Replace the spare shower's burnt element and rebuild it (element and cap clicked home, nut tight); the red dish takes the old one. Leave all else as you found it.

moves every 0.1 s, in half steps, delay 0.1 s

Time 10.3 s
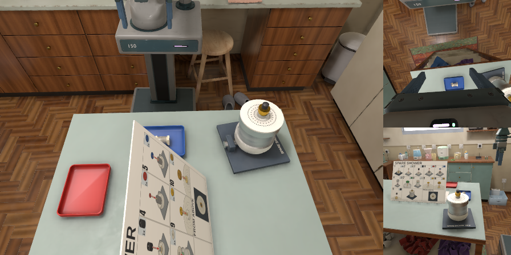C553 R472596410500600501600500502110e459507492

hold
R509498494500498500500
R523494486500494500500
R545486470500490500500
R568480456500486500500
R586476443500480500500
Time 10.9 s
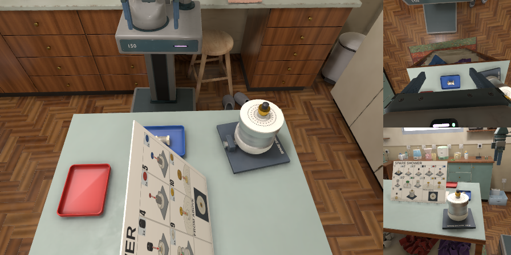C553 R479594406500600501600500506110e460507489

R598472434500476500500
R605470432500476500500
R608470431498476499500
R608474431498476499500
R608476431498476499500
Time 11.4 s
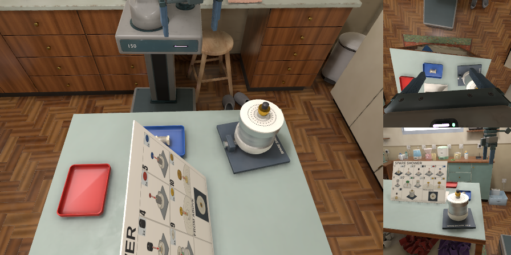C553 R507586388500600501596500529110e467514466

R609484429498476499500
R610490428498474499500
R604496433500476500500
R595498440500478500500
R574500454498484499500
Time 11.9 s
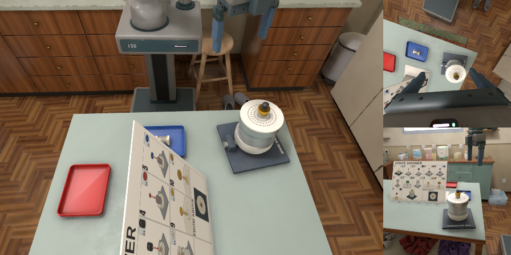C553 R532584373500600501589500546110e479526447

R549500467497488501500
R526498481
R511498490498498499500
hold
hold
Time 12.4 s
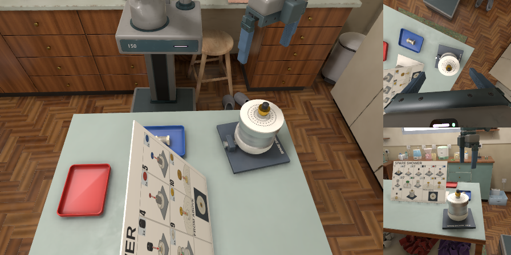C553 R541584367500600500585500553110e490538437

hold
hold
hold
R499500502 B501500500
R498500503 B502500501
R498500506 B504500503
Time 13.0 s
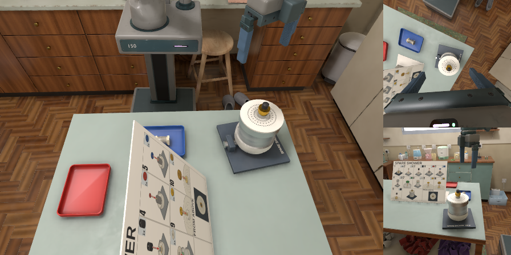C553 R541584367500600500585500553110e489538437

R496500510 B505500504
R497500512 B507500505
R494500513 B508500505
R491500514500502500500 B509500506
R488500516 B510500507
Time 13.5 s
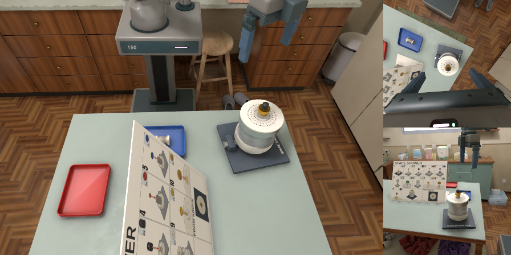C553 R542584367500600500584500554110e489535437

R487498518500502500500 B512500508
R485500519500502500500 B513500509
R484500518500504500500 B514500509
R482498522500504500500 B515500509
R482498522500504500500 B516500509
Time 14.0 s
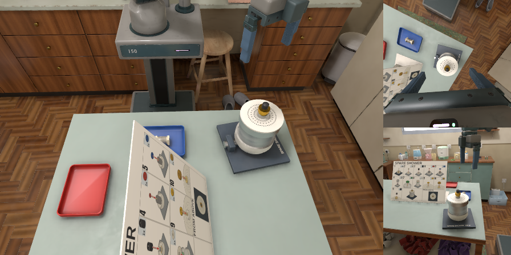C553 R543584368500600500584500554110e487529437

R480500520 B516500510
R479500522500504500500 B516500511
R478500524500504500500 B517500511
R478500524500504500500 B518500511
R478500524502504501500 B518500511
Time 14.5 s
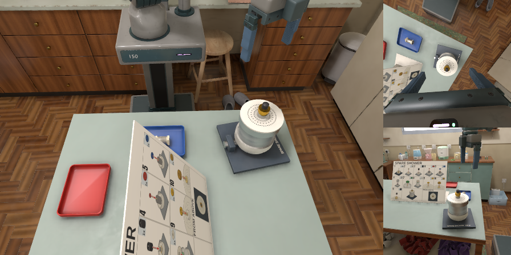C553 R543584368500600499584500554110e485522435

R478498524502504501500 B518500512
R478498524500504500500 B518500512
R476500523500504500500 B518500511
R474500522500506500500 B517500511
R475500520 B517500511
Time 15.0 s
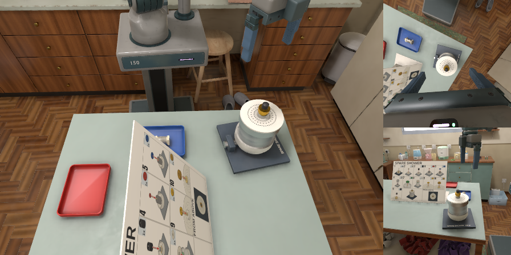C553 R543584368500600500584500555110e483518433

R477500521501504498500 B516500511
R478500519501504498500 B516500510
R478500517500506500500 B515500509
R478498517 B514500508
R480500516500504500500 B513500508
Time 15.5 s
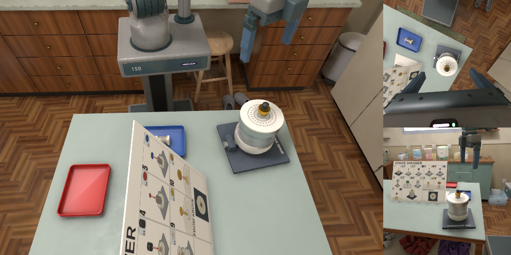C553 R543584368500600500584500554110e482515432

R481500514 B512500508
R483500513500504500500 B511500507
R486500510 B510500506
R486498510502502501500 B509500505
R487500506502502501500 B507500504
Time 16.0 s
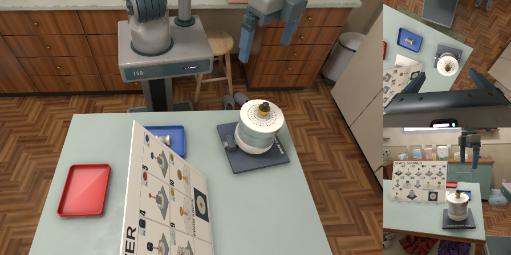C553 R542584368500600500584500554110e481513431

R488500504 B505500503
R491500504500502500500 B504500502
R494498501 B503500502
R497500498500502500500
R497500498
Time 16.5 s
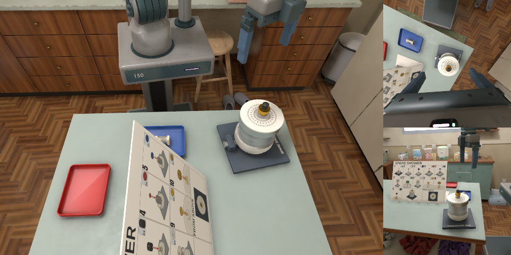C553 R541584367500600500585500553110e481512431

R496500500
hold
R498500499
hold
hold
R504516493500500500460
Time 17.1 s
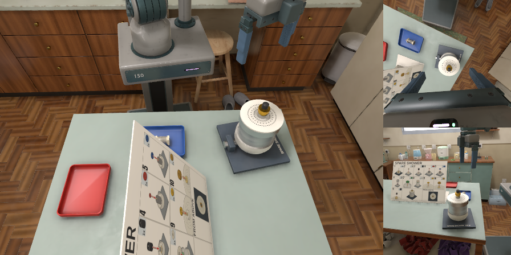C553 R541584366500600500585500553110e481512431

R511536486500500500460
R521562475500500500460
R525580468500500500463
R527590465
R525586464
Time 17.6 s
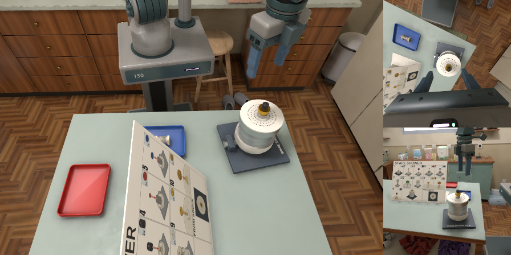C553 R544595362500600500585500553070e485515424

R518568476
R510546488
R504524498
hold
hold
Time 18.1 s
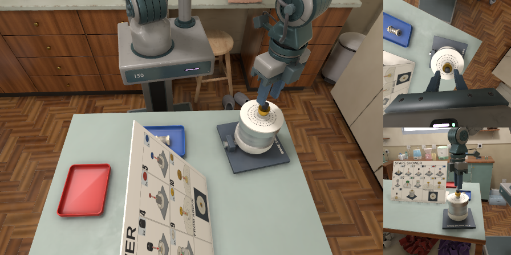C553 R548611357500600501585500553033e490520415

R500498500
hold
hold
R500512500
R500522500
R500528500
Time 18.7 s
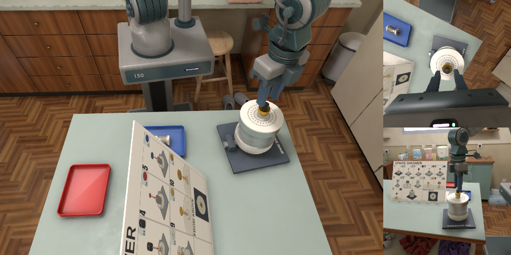C553 R548612357500600500585500553033e490520415

R500524500
R500516500
R500508500
R498502499
R498500499
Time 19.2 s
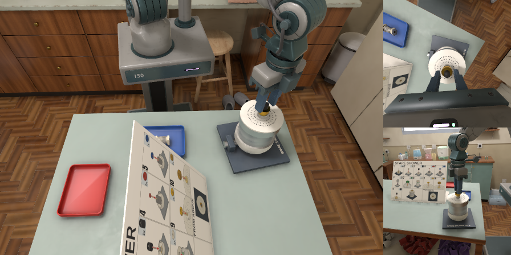C553 R548617357500600500585500553033e491521414

hold
R500500500500500500467
hold
hold
hold
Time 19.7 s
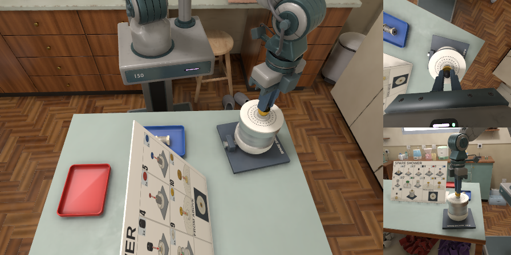C553 R548617357500600500585500553015e491521414

hold
hold
R500494500
R500490500
R500486500
R500478500
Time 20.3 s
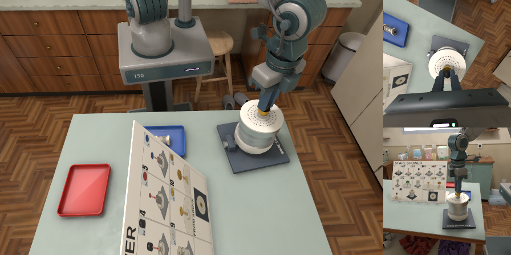C553 R548617357500600501585500553014e491521414

R497474501
R498476499500502500500
R498472499500514500500
R498472496500528500500
R491480492500536500500
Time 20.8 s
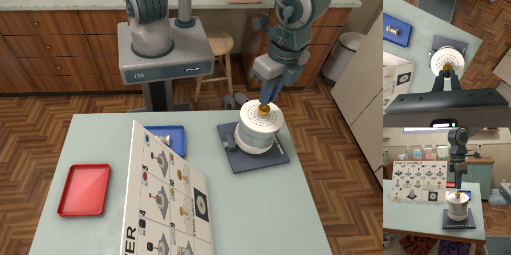C553 R548610357500600500587500550014e490520416

R485494483500540500500
R473510471500548500500
R462526459500558500500
R450540445500576500500
R442548435498590499500
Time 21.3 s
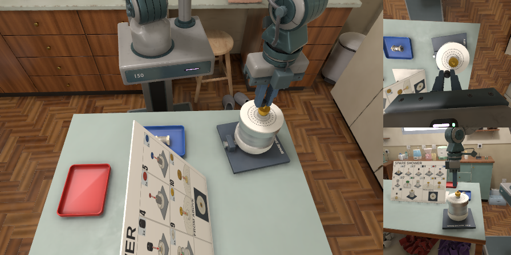C553 R542611350500600500600500506014e491521413

R439556433498600499500
R440562434498604499500
R447572442500606500500
R456582453500608500500
R469592466498608499500
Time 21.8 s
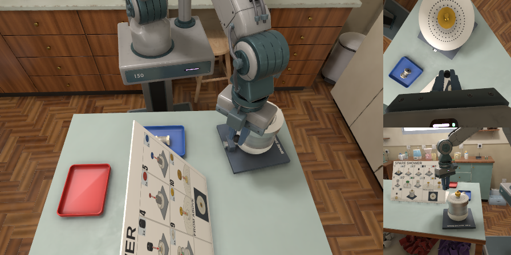C553 R529625335500600500573500432014e493527405

R480596475498606499500
R488594485498596499500
R494586494498582499500
R498566499498562499500
R500550500500544500500
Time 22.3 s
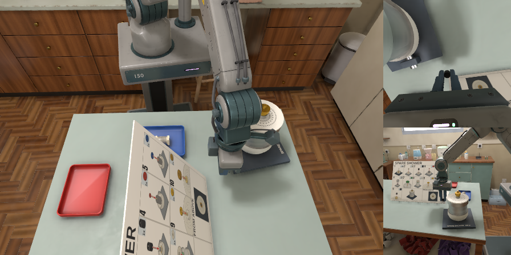C553 R524649329500600500494500400014e502538397

R500538500500524500500
R502532501
R500518500
R498510499500500500500
hold
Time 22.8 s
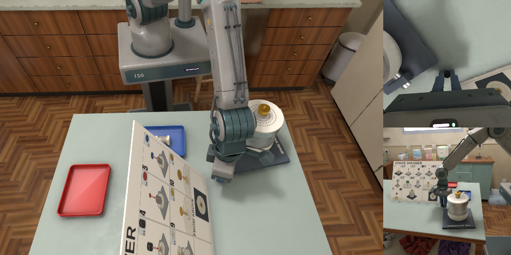C553 R524659329500600500474500404014e506543395

hold
hold
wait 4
R502500501
R502502501
hold
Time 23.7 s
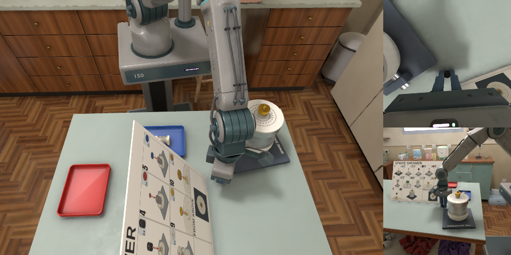C553 R524659329500600500473500404014e506543394

hold
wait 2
R500502500500500500518
hold
R500500500
hold
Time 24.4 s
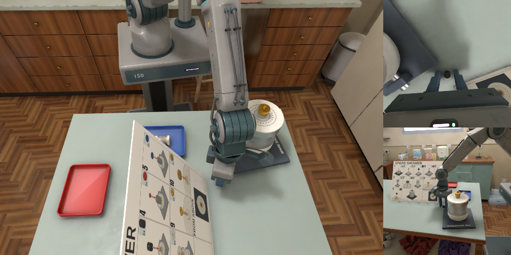C553 R524659329500600500473500404032e506543394

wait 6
R497492501
R497484501
R500472500
R500462500
R500438500
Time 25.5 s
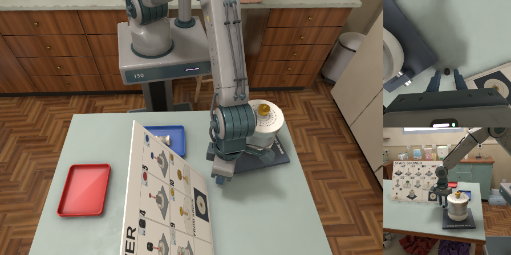C553 R524654329500600500474500404032e505541396

R499414502500498500500
R499398502500496500500
R501394503500496500500
R506396509500496500500
R516400520500496500513
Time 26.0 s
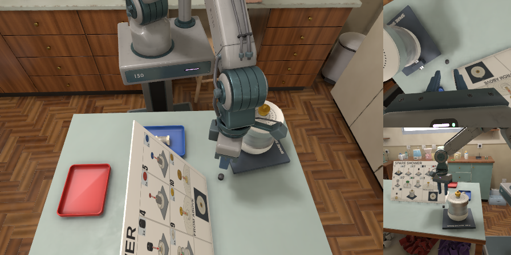C553 R524632329500600500476500403032e502532403

R531410534500494500500
R545424548
R557442562502496501500
R564458571502496501500
R566472575500494500500
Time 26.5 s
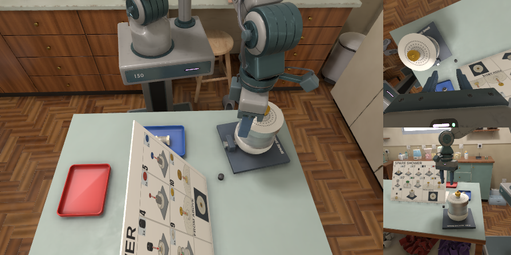C553 R534612341500600500480500402045e500524415

R564478571
R554488560501496498500
R540500545
R523514524
R511522512500498500500
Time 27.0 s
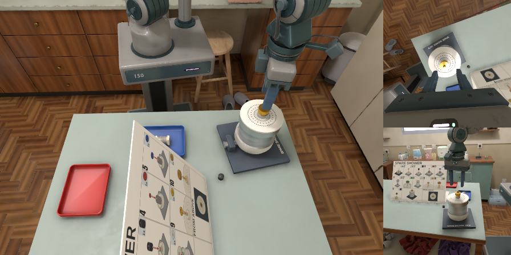C553 R548610356500600500483500401045e502520425

R502518504
R502508501
R500502500
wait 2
R500500500
hold
R500510500
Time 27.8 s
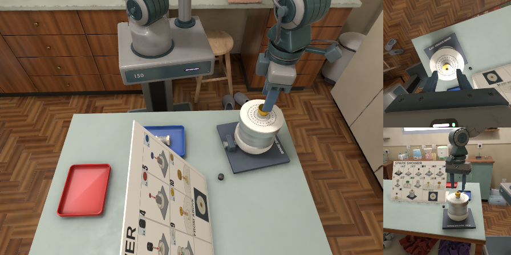C553 R548612357500600500484500401045e502520425

R500520500
R500530500
R502534501
R502530501
R500522500
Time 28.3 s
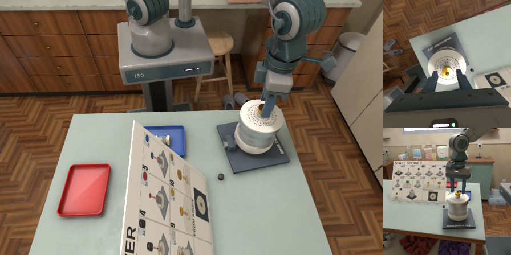C553 R549619357500600500484500401045e504521424

R498514499
hold
R500504500
R500500500500500500460
R500500500500500500460
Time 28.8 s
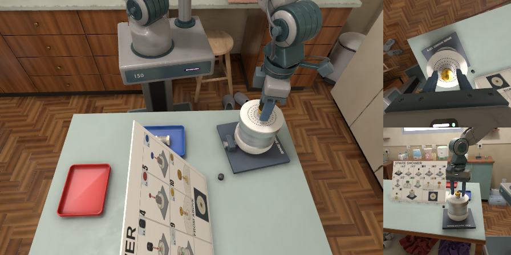C553 R549621357500600500484500401045e505522423

R500500500500500500460
R499500502500500500490
R499500502500500500490
R499500502500500500490
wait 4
R499500502500490500500
R500500500500480500500
R500500500500466500500
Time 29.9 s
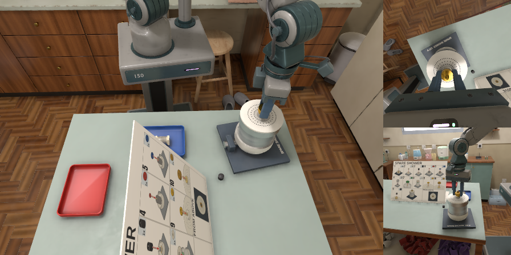C553 R549621357500600500486500401027e505522423

R500500500500454500500
R500500500501436503500
R500500500501422503500
R500500500499402502500
R500500500500386500500
